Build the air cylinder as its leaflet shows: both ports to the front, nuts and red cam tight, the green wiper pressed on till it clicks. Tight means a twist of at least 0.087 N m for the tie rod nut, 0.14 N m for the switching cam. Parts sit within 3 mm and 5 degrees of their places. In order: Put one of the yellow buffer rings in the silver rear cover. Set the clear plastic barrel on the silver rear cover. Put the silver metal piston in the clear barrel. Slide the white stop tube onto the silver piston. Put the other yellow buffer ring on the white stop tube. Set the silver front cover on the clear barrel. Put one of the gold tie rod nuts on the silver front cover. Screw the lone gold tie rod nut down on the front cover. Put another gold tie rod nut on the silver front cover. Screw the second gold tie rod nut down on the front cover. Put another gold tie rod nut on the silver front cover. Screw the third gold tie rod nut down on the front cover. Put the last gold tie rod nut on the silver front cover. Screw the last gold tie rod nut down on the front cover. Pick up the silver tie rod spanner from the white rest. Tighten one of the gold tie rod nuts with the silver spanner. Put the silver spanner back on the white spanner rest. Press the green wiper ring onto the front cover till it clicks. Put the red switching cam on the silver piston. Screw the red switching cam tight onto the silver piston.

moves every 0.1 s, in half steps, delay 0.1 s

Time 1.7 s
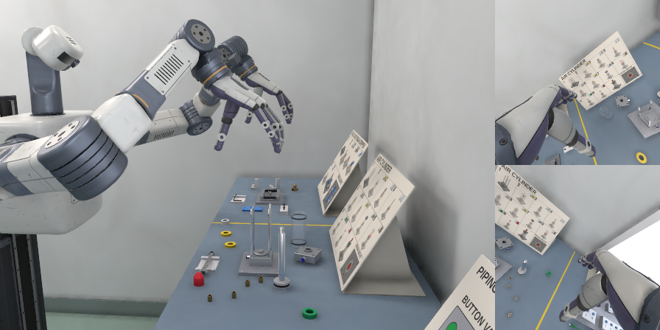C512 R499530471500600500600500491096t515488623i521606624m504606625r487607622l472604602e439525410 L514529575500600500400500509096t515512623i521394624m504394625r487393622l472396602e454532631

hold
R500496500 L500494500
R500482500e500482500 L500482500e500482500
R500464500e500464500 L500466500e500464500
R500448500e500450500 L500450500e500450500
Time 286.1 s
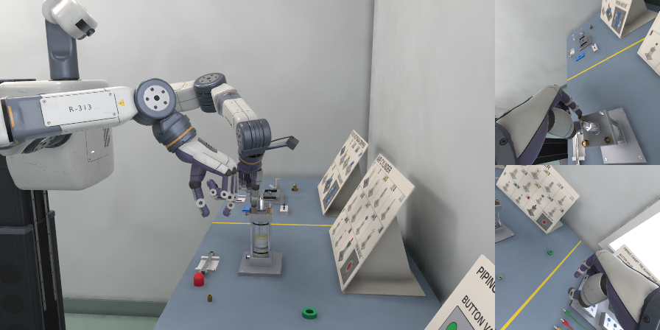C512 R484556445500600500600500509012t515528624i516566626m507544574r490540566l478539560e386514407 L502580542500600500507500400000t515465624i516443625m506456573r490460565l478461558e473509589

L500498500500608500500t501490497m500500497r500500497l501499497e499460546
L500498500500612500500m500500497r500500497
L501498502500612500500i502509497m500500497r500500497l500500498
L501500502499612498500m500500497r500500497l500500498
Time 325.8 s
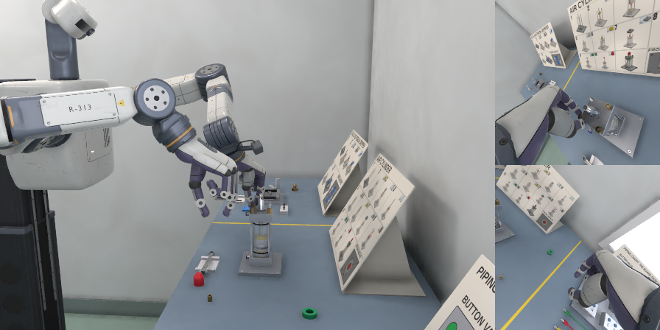C512 R484556445500600500600500509012t515528624i516566626m507544574r490540566l478539560e386514407 L502581542500600501422500438000t517463624i516443625m506456567r490460560l479460554e473502603

L501500502500614500500m500500497r500499497l500499498e489480596
L501500502498612501500
L501500502498610501500t496491497m500499498l500499499e481490594
L501500502498586501500
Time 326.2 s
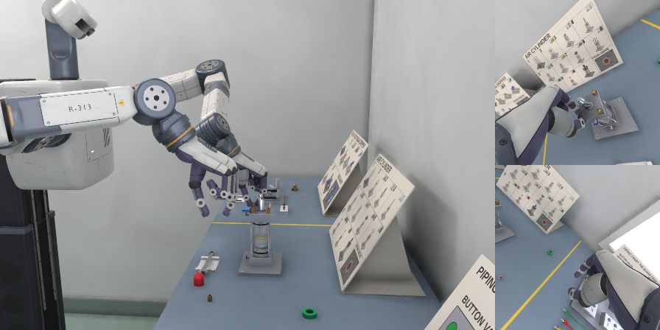C512 R484556445500600500600500509012t515528624i516566626m507544574r490540566l478539560e385514407 L502581542499600501400499507000t518462624i516443625m506456564r490459557l478459552e471499620

L501498504499556498500t495492497i502509497m500499498r500499499
L502500503497526499500
L502500503
L502500503498502501500t493493497r499498499
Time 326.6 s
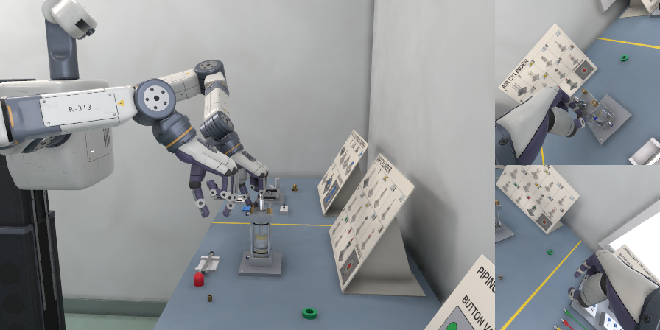C512 R484556445500600500600500508012t515528624i516566626m507544574r490540566l478539560e386514407 L501580542500600501406500533000t519462624i516442625m506455562r490458556l478458551e469499627

hold
hold
hold
Lt497496499i501505499
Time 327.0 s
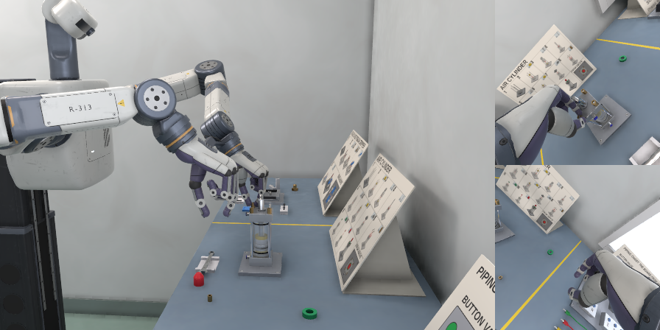C512 R484556445500600500600500509012t515528624i516566626m507544574r490540566l478539560e386514407 L501580542500600500406500534000t517462624i516442625m506455562r489457556l478458551e469499627

Lt501500500i500501500
Lt503502500i499498500
Lt502503500i499496500
Lt501503500
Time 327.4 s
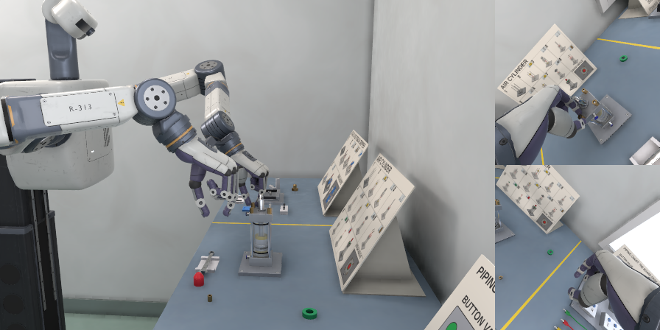C512 R484556445500600500600500509012t515528624i516566626m507544574r490540566l478539560e386514407 L502580542500600500406500533003t518465624i516440625m506455562r489457556l478458551e469499627

Li500498500
Lt499503500i500499500m500501505r500502504l501502502
Lt498503500i500499500m500501504r500501503l501503503
Lt498503500m500501507r500502506l500502505
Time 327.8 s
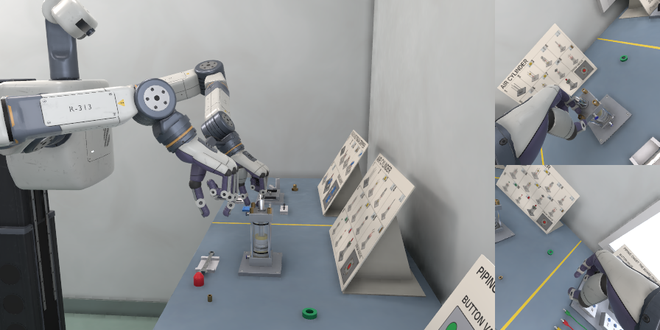C512 R484556445500600500600500509012t515528624i516566626m507544574r490540566l478539560e386514407 L502580542500600500406500533007t517469624i516437625m506456566r490458559l479460553e469499627

Lt498502500i499499500m500500503r500501504
L502498499500498500500m500500502r500500504l501500503
L500496500500496500500m500500502r500500502l501500502
L500490500500490500500r500500502
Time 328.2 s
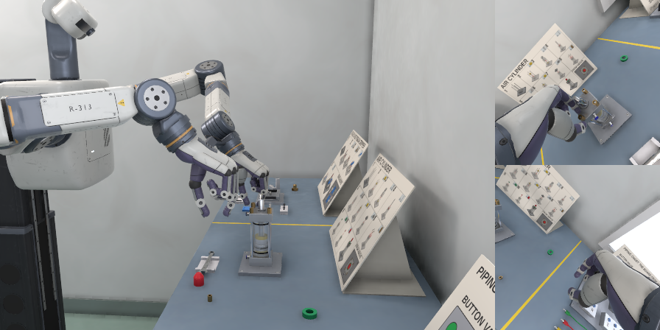C512 R484556445500600500600500509012t515528624i516566626m507544574r490540566l478539560e386514407 L502580542500600500405500532009t515470624i515436625m507456570r490459563l479461558e469499627

L500482500500484500500m500500502r500500502l500500502
L500472500502476499500t500502500i500498500m500500502r500500502
L499464498502470499500m500500502e498472475
L499460498500468500500m500500502r500501501e497470473
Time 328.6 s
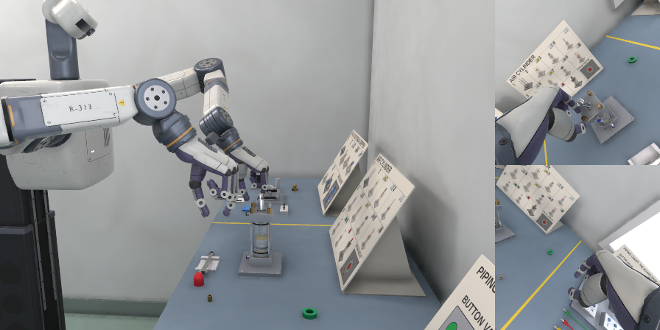C512 R484556446500600500600500509012t515528624i516566626m507544574r490540566l478539560e386514407 L502576542500600501402500518011t515472624i515435626m507456572r490459566l478461559e469496624

L502460499500468500500m500500502
L500466500501474502500
L500476500501482502500
L500488500500490500500
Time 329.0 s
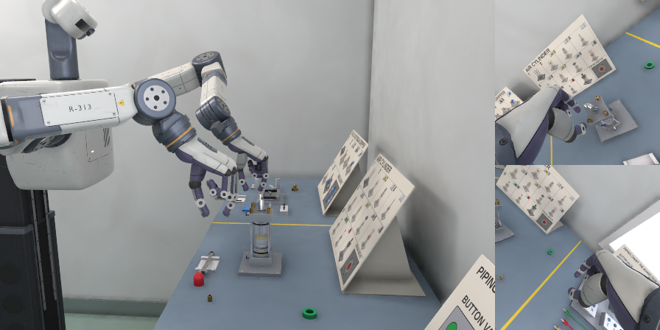C512 R484556445500600500600500509012t515528624i516566626m507544574r490540566l478539560e386514407 L502569542500600501400500502012t515472624i515434626m507457574r490460566l478461559e468493621

hold
L500498500500498500500
hold
L500500500
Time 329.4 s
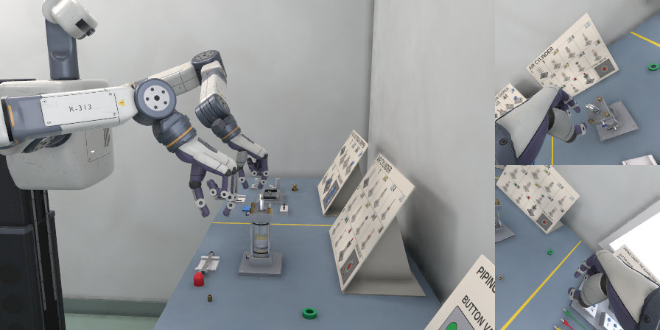C512 R484556445500600500600500509012t515528624i516566626m507544574r490540566l478539560e386514407 L502568542500600500400500498012t515472624i515434626m507457574r490460566l478461559e468492620

L499500498t500502500i500499500
L496498491500502500500
L489494476500506500500
L478486452500512500500
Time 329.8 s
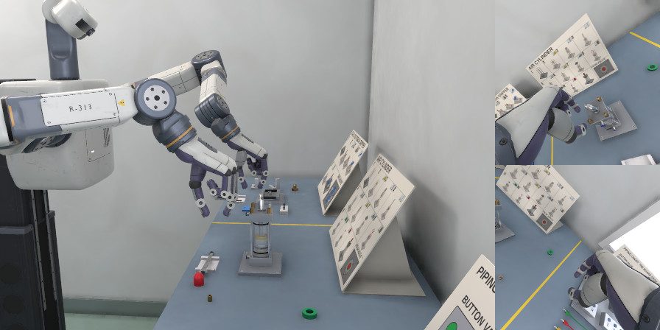C512 R484556446500600500600500509012t515528624i516566626m507544574r490540566l478539560e386514407 L501568540500600500400500500014t515474624i515433626m507456574r490460566l478461559e468492619

L467478428500518500500e502484448
L456472409500522500500e501480432
L453474399500524500500e499484426
L451490401500524500500e502498424
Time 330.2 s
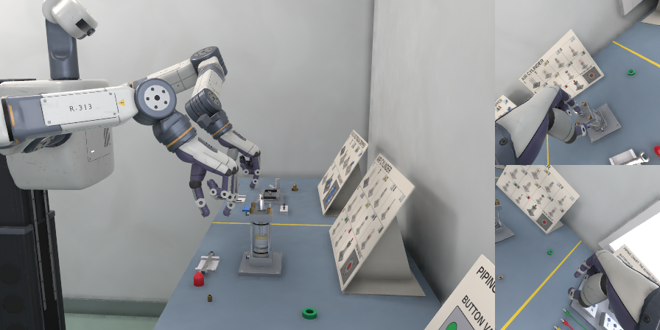C512 R484556445500600500600500508012t515528624i516566626m507544574r490540566l478539560e386514407 L494563525500600501401500513014t515474624i515433626m507456574r490460566l478461559e469489608

L456514409500522500500e505512427
L461548420500520500500e509530430
L468576430498518501500e510546431
L471596438498516501500e516574441
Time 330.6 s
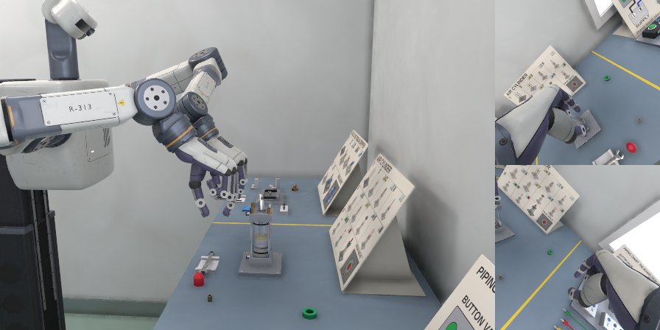C512 R484556445500600500600500508012t515528624i516566626m507544574r490540566l478539560e386514407 L486570509500600501403499526014t515474624i515433626m507456574r490460566l478461559e470493594

L472600439497514499500e521608452
L469604439499514498500e520640458
L472602439499514498500e511652462
L474600443500514500500e497650466
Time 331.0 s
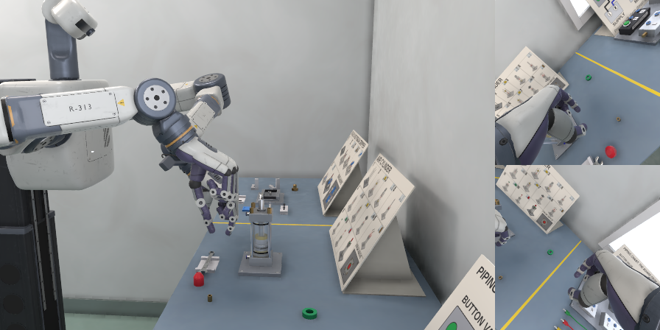C512 R484556445500600500600500508012t515528624i516566626m507544574r490540566l478539560e386514407 L481587499500600501406500534014t515474624i515433626m507456574r490460566l478461559e473509587

L475596447500514500500e485646469
L478586457499512498500e478630481
L486572471e475610488
L493550486e479576494
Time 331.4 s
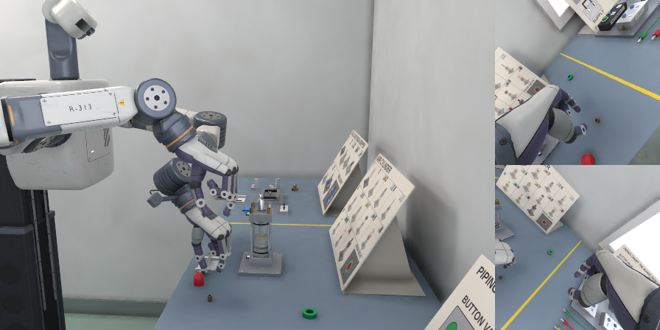C512 R484556445500600500600500509012t515528624i516566626m507544574r490540566l478539560e386514407 L476606489500600501409500542014t515474624i515433626m507456574r490460566l478461559e470541580

L497532495e487548502
L500514500e493522504
hold
L501500502500502500500
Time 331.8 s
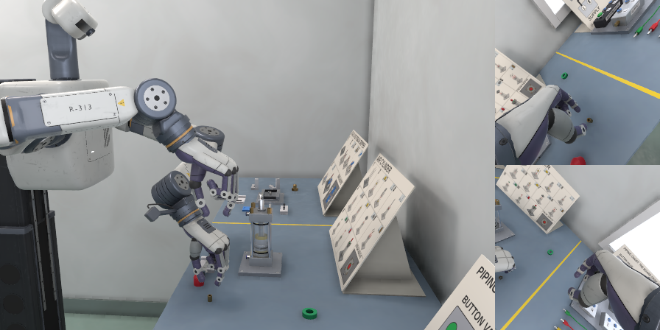C512 R484555445500600500600500509012t515528624i516566626m507544574r490540566l478539560e386514407 L476610488500600500409500542014t515474624i515433626m507456574r490460566l478461559e468548580

L500500500
hold
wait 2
L500502500500504500500e499508506
L500504500500508500500e498516511
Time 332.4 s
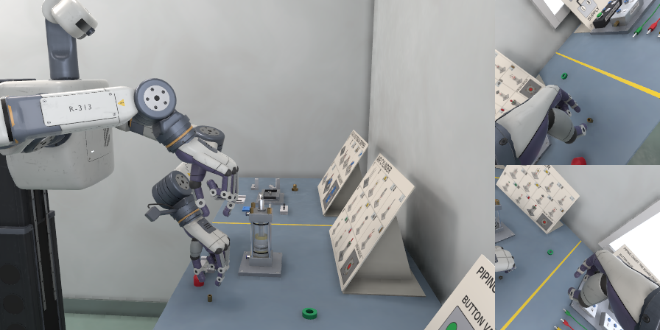C512 R484556445500600500600500509012t515528624i516566626m507544574r490540566l478539560e386514407 L476610488500600500410500543014t515474624i515433626m507456574r490460566l478461559e468548580

L500510500500518500500e496528519
L499514498498528501500e495532525
L500520500498536501500e492538532
L502520499498538501500e490538533
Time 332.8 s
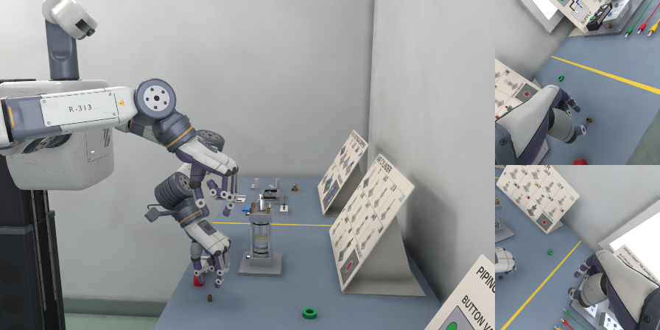C512 R484556445500600500600500508012t515528624i516566626m507544574r490540566l478539560e386514407 L476612488500600500416500555014t515474624i515433626m507456574r490460566l478461559e467554585

L500524500500532500500e488540525
L500524500500524500500e484540520
L500526500500514500500e484536513
L502524499500508500500e484530508
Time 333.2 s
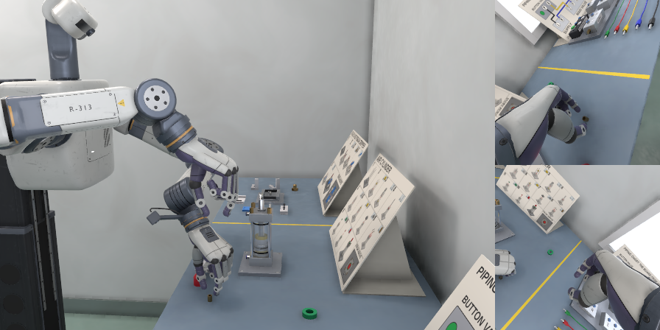C512 R484556445500600500600500509012t515528624i516566626m507544574r490540566l478539560e386514407 L476616488500600500428500569014t515474624i515433626m507456574r490460566l478461559e465559588

L500520500
L500512500
hold
hold
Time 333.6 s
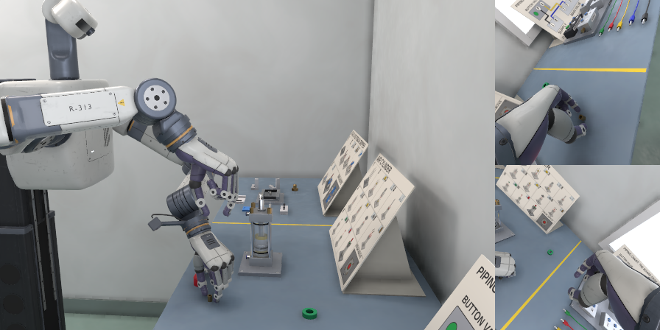C512 R484556445500600500600500509012t515528624i516566626m507544574r490540566l478539560e386514407 L476620488500600500430499572014t515474624i515433626m507456574r490460566l478461559e463563589

hold
Lt500496500i500505500
hold
Lt500496500i500506500
Lt500496500i501506500
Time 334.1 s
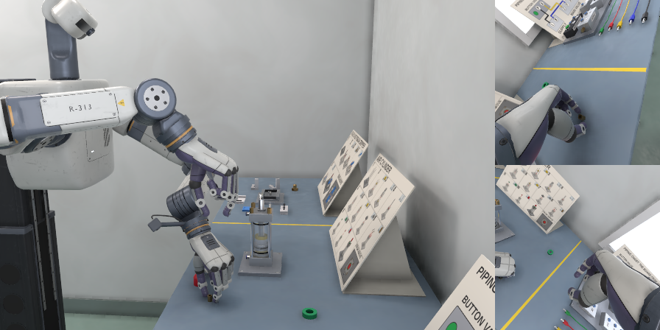C512 R484556445500600500600500509012t515528624i516566626m507544574r490540566l478539560e386514407 L476620488500600500430500572009t515471624i515437626m507456574r490460566l478461559e463563589

Li501506500
Lt500497500i501506500
Lt500496500i501506500
Li501506499
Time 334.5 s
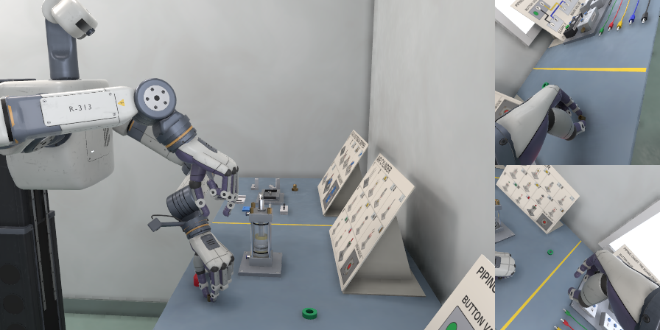C512 R484556445500600500600500509012t515528624i516566626m507544574r490540566l478539560e386514407 L476620488500600500430500572002t515467624i516443626m507456574r490460566l478461559e463563589

Lt500498499i500505498
L500498500t501493498i501508497m500500498r500500498l501499499
L500496500t501488496i502511495m500500497r500500497l501500497
L500490500m500500497r500500497l501500497
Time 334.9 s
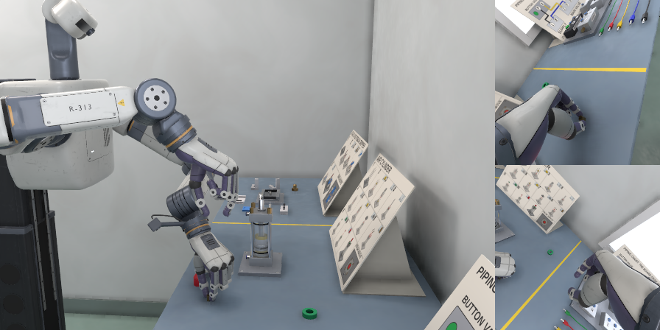C512 R484556445500600500600500509012t515528624i516566626m507544574r490540566l478539560e386514407 L476620488500600500430500572001t515467624i516446626m507456573r490460565l479461559e463563589

L500482500t501488496i502511496m500500497r500500497l501500497
L500472500m500500497r500500497
L500468500m500500497r500500497l500500498
L500470500t502490497m500500497r500500497l500500498
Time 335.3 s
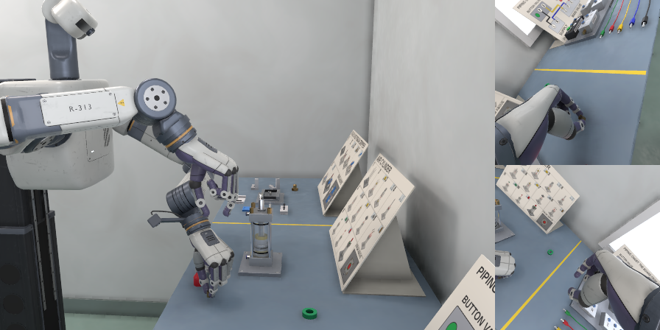C512 R484556445500600500600500509012t515528624i516566626m507544574r490540566l478539560e386514407 L476616488500600500430500572000t515465624i517446626m507456569r490460561l479461555e464562589

L500480500
Li501513495m500500497r500499497l500499498
L500498500
Lm500500497l500499498
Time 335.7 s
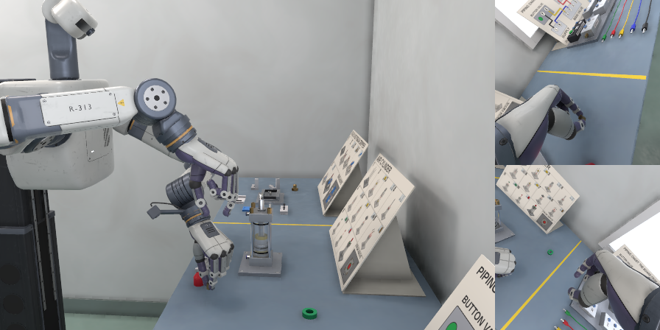C512 R484556445500600500600500509012t515528624i516566626m507544574r490540566l478539560e386514407 L476612488500600500430500572000t515466624i516446626m507456565r490460558l479460553e464561589

hold
Li502512496m500499498r500499499l500499499
hold
hold
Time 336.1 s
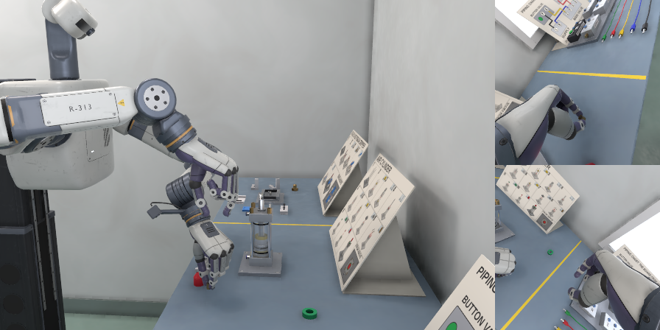C512 R484556445500600500600500509012t515528624i516566626m507544574r490540566l478539560e386514407 L476612488500600500430500572000t515466624i516446626m507455563r490459557l478459551e464561589

L501488502r500498499l500499500
L501470502500498500500
L503440505
L504416507500496500500e521460506
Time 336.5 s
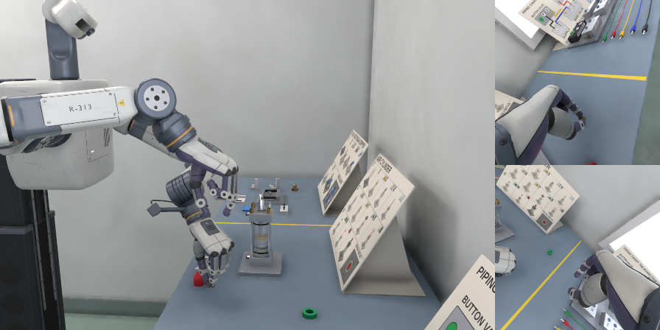C512 R484556445500600500600500509012t515528624i516566626m507544574r490540566l478539560e386514407 L476610488500600500430500572000t515466624i516446626m507455562r490457556l478458551e465560589

L507394510499496498500e525446505
L507382510500494500500e526440502
L508376512500494500500e522440500
L508376512500494500500e519438497
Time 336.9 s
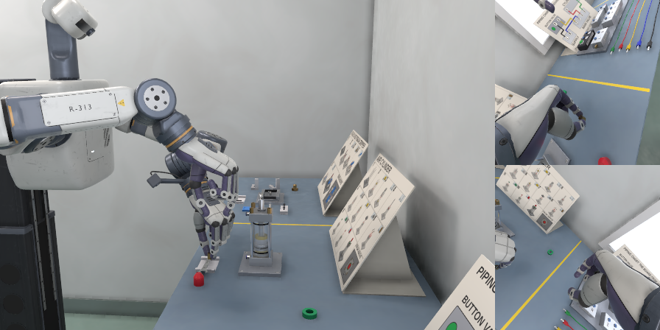C512 R484556445500600500600500509012t515528624i516566626m507544574r490540566l478539560e386514407 L477589490500600500428500569000t515466624i516446626m507455562r490457556l478458551e470548590

L509378513500494500500e517436496
L511388517500490500500e514440496
L519408528500484500500e512452507
L532436544500476500500e510466522
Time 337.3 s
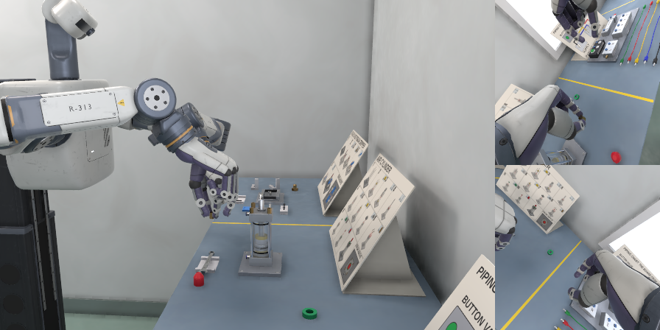C512 R484556445500600500600500509012t515528624i516566626m507544574r490540566l478539560e386514407 L479566493501600499424501565000t515466624i516446626m507455562r490457556l478458551e473537590

R500500500 L544466562499468498500
L550486572499462498500
L555498579499456498500
L557500579499456498500
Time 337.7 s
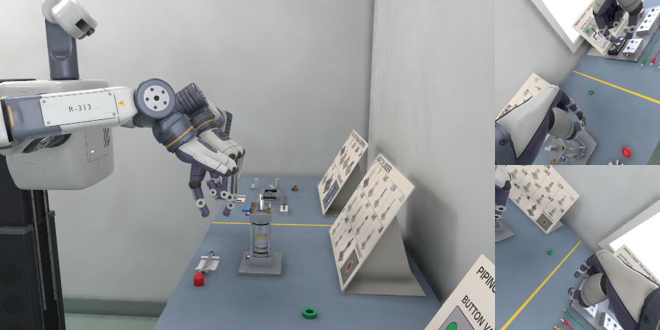C512 R484556445500600500600500509012t515528624i516566626m507544574r490540566l478539560e385514407 L487560504502600498412502547000t515466624i516446626m507455562r490457556l478458551e474535598

L557500579501456497500
L556502581501456497500e501494545
L555502579501456497500e503474551
L556502581501456497500e502468547
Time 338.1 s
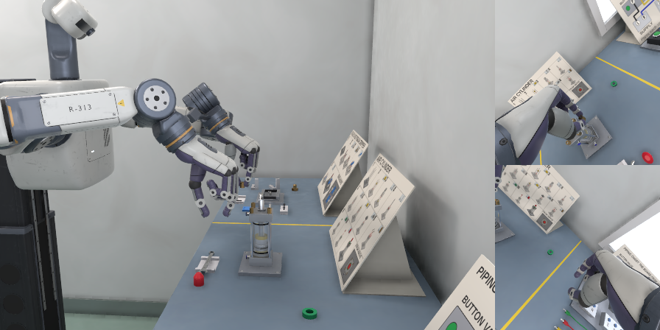C512 R484556445500600500600500509012t515528624i516566626m507544574r490540566l478539560e385514407 L497560518503600498403503523000t515466624i516446626m507455562r490457556l478458551e474535605

L555504579501456497500e500476543
L553514576501458497500e497498538
L547534567501462497500
L541554554501468497500
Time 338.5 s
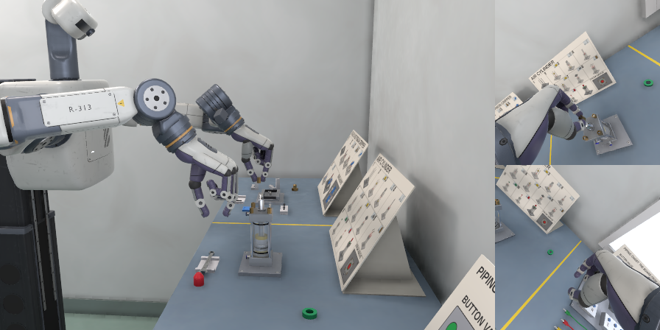C512 R484556445500600500600500509012t515528624i516566626m507544574r490540566l478539560e385514407 L509562534506600499401506492000t515466624i516446626m507455562r490457556l478458551e474532615

L527568537502478499500
L518566524502486499500
L508552512
L503532505
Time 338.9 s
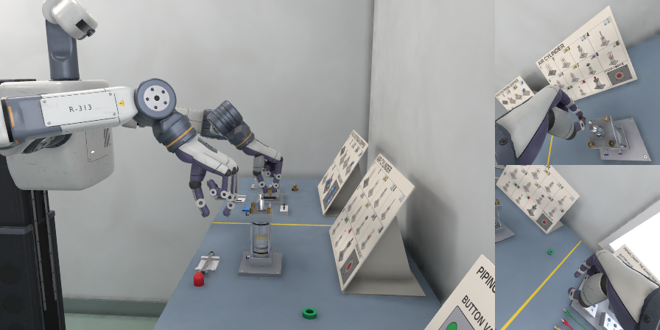C512 R484556445500600500600500508012t515528624i516566626m507544574r490540566l478539560e386514407 L514574541506600501403506478000t515466624i516446626m507455562r490457556l478458551e472539618

hold
hold
L499500498
hold
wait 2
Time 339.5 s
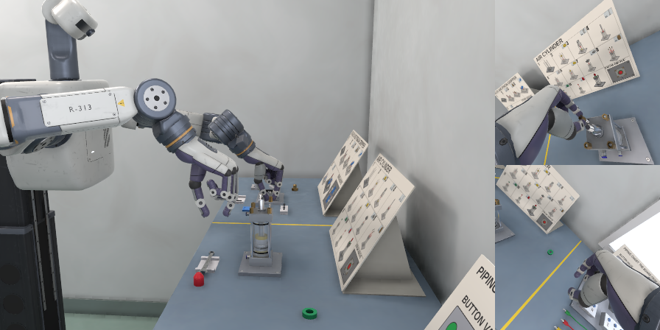C512 R484556445500600500600500509012t515528624i516566626m507544574r490540566l478539560e386514407 L514576542507600501403507478000t515466624i516446626m507455562r490457556l478458551e472540618

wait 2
L499502498
L499504498
L499508498
L499510498
L500510500
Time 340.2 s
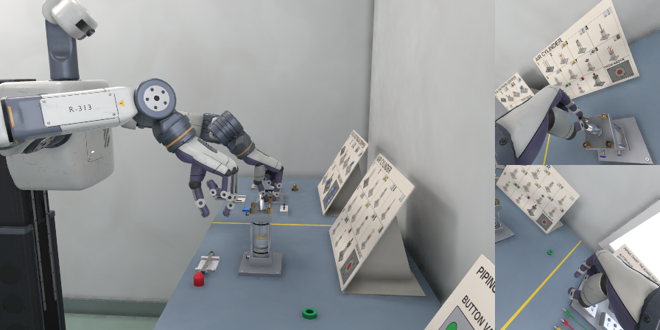C512 R484556445500600500600500509012t515528624i516566626m507544574r490540566l478539560e386514407 L514578541507600501403507478000t515466624i516446626m507455562r490457556l478458551e472541617

L500508500
L500506500
hold
hold
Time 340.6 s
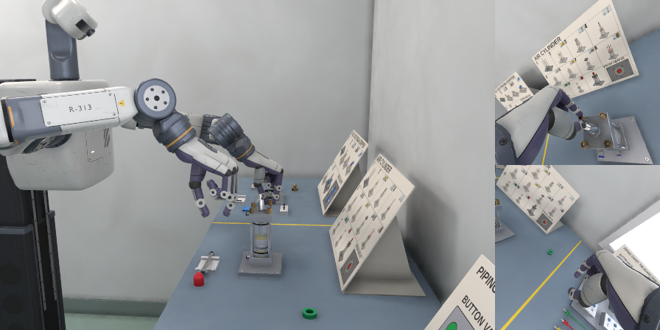C512 R484556445500600500600500509012t515528624i516566626m507544574r490540566l478539560e386514407 L514579541507600501403507478000t515466624i516446626m507455562r490457556l478458551e472541617

hold
L500502500
L500506500
L500508500
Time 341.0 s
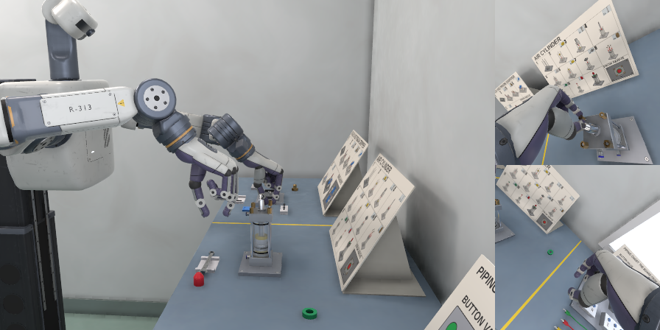C512 R484556445500600500600500509012t515528624i516566626m507544574r490540566l478539560e386514407 L514579541507600501403507478000t515466624i516446626m507455562r490457556l478458551e472541617

L500508500
hold
hold
L501502497498500508500
L499502496497502514500
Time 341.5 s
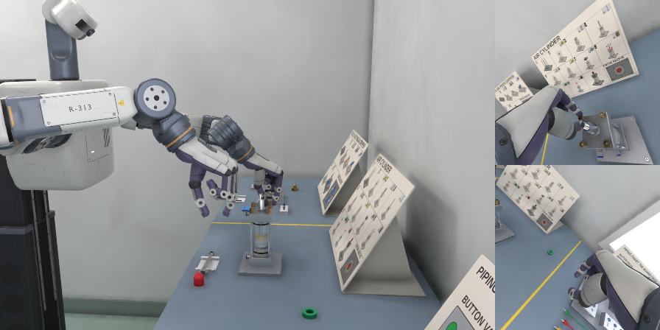C512 R484556445500600500600500509012t515528624i516566626m507544574r490540566l478539560e386514407 L514580541506600501403506478000t515466624i516446626m507455562r490457556l478458551e472542617

L498502497498514511500e499492510
L496500498499532506500
L496500498500564500500
L497502499500592500500
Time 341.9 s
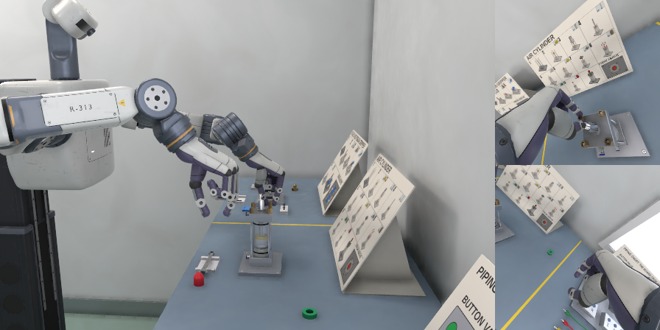C512 R484556445500600500600500509012t515528624i516566626m507544574r490540566l478539560e386514407 L514580541500600500400500490000t515465624i516445626m507455562r490457556l478458551e471541622

L497502499500610500500i502514495e478492579
L497502499498616501500
L496500498498612501500e484486552
L496500498497606499500e490480535
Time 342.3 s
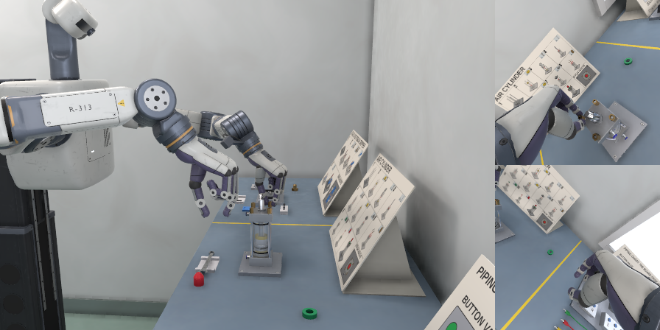C512 R484556445500600500600500509012t515528624i516566626m507544574r490540566l478539560e385514407 L514580541500600500418500557000t515465624i516445626m507455562r490457556l478458551e467539635

L497500499499602498500
L497500499499602498500
L497502499498602501500
L497502499498604501500
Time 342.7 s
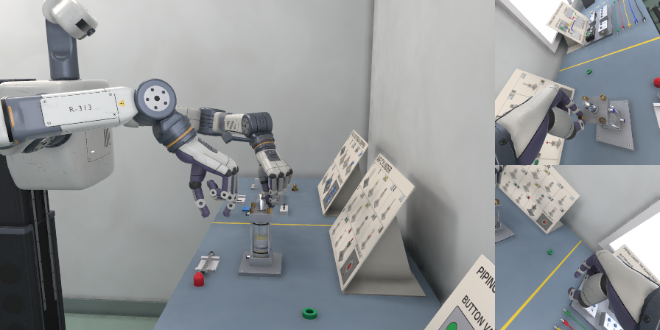C512 R484556445500600500600500508012t515528624i516566626m507544574r490540566l478539560e385514407 L514580541501600501462500593000t515465624i516445626m507455562r490457556l478458551e467537636

L498500501498598501500
L497500502500578500500
L497500502500550500500
L497500502500524500500
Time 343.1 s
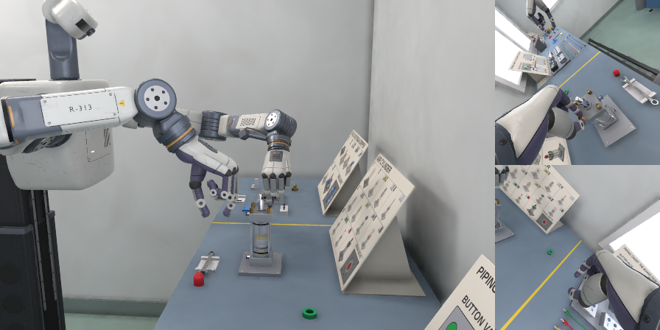C512 R484556445500600500600500508012t515528624i516566626m507544574r490540566l478539560e386514407 L513580540500600500527500596000t515465624i516445626m507455562r490457556l478458551e471539624

hold
hold
hold
L499500503502496499500t501492498i502512495
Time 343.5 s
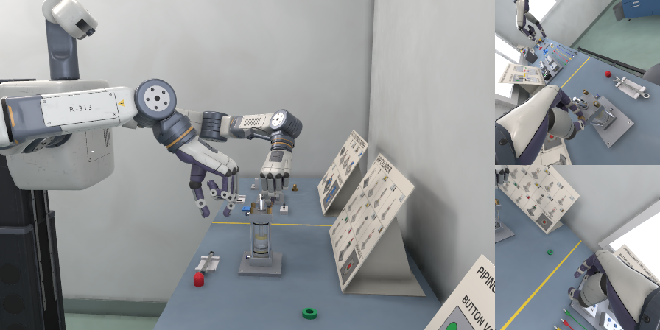C512 R484556445500600500600500509012t515528624i516566626m507544574r490540566l478539560e386514407 L513580540500600499533501594000t515465624i516445626m507455562r490457556l478458551e471539623

L499500503502492499500t501497499i501505498
L499498503500480500500t500501500i500499500
L498500504500466500500t500503500i499497500e492496534
L499500503500438500500t500504500i499496500
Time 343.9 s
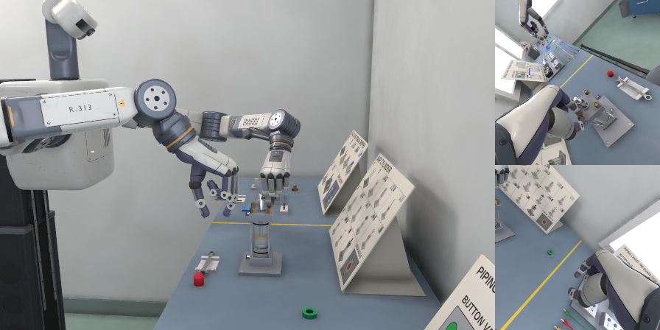C512 R484556445500600500600500509012t515528624i516566626m507544574r490540566l478539560e386514407 L513580540500600499526501597002t514467624i516444626m507455562r490457556l478458551e471539624

L501500502502414499500t501506500i499490499m500501504r500502504l501502502
L500498500500400500500t501502500l500501503
L499498498499400498500i500495499m499501508r500502507l501502505
L499498498497400499500i500501500l500501504e493492522
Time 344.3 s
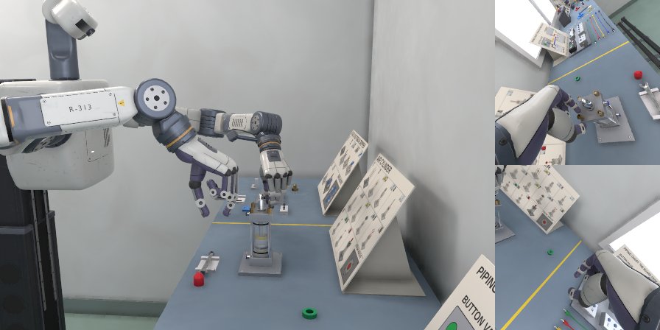C512 R484556446500600500600500509012t515528624i516566626m507544574r490540566l478539560e386514407 L513580541500600501472499596011t515471624i515434625m507456566r490459559l478459553e468537634

L501500497498400501500m500499504r500500504
L501500497498398501500m500500502r500500502l500500502
L501500497500392500500t500500501m500500502r500500502
L502500499500388500500m500500502l500500502
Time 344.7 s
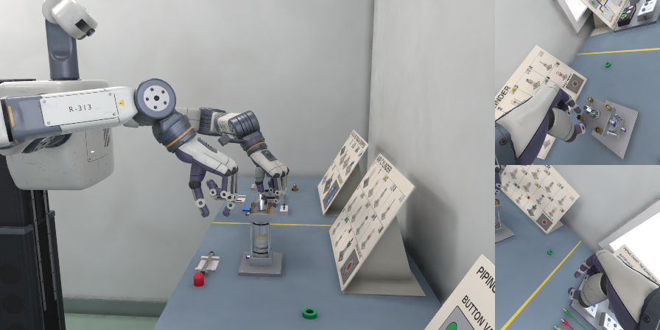C512 R484556445500600500600500509012t515528624i516566626m507544574r490540566l478539560e386514407 L513580541500600499414500551009t515471624i515436625m506457572r490459565l478460558e468537634

L502500499500386500500m500500502
L500500500501400502500l501500501
L500500500503424501500e516500434
L501502502503454501500t500494500i500505500
